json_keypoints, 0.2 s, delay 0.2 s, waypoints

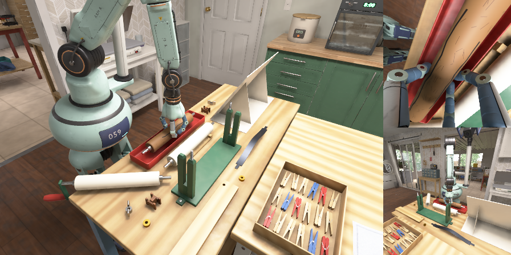R 286 144 42, 0 0 -100, 100 -1 0, 38, tips 0 -42 147, 12 15 142, -12 15 142. Base. Camera 754 -429 598, -45 68 -58, 83 56 2
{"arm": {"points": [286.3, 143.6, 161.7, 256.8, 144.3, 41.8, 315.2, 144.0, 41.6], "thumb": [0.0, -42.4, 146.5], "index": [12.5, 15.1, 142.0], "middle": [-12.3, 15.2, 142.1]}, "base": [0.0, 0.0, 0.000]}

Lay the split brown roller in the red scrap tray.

{"arm": {"points": [286.4, 143.7, 148.6, 263.8, 144.1, 28.7, 307.8, 144.0, 28.5], "thumb": [0.0, -25.5, 142.5], "index": [11.5, 8.1, 140.0], "middle": [-10.3, 7.1, 140.1]}, "base": [-0.3, 0.0, 0.000]}
